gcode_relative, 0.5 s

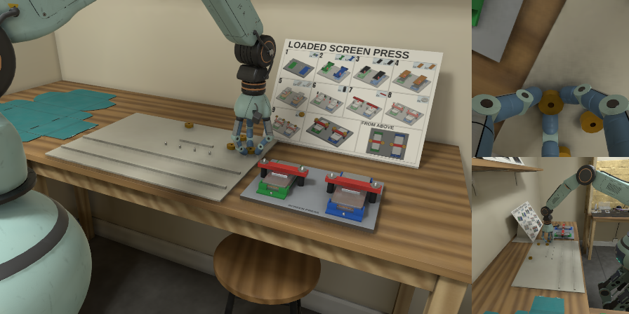R 559 -157 22, 0 0 -100, 2 100 0, 22, tips 0 -19 146, 17 10 146, -16 9 146. Base. Camera -289 -496 424, 83 37 -42, 42 -91 3

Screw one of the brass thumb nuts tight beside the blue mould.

G91 G1 X-0.2 Y0.1 Z38.0 A0.0 B0.0 C0.0 S6.4
